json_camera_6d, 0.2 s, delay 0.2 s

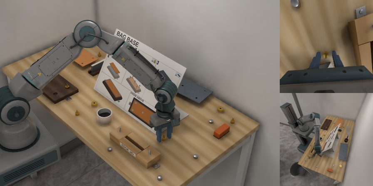R 96 176 1698, 0 80 61, -88 28 -37, 35. Base. Camera 1202, 0 -79 -62
{"arm": {"position": [0.096, 0.176, 1.698], "rotation": [0.467, 0.535, -0.704, -0.884, 0.284, -0.371], "gripper": 0.035}, "base": [0.000, 0.000, 0.000]}

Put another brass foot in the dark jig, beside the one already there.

{"arm": {"position": [0.096, 0.176, 1.698], "rotation": [0.468, 0.535, -0.704, -0.884, 0.284, -0.371], "gripper": 0.000}, "base": [0.000, 0.000, 0.000]}
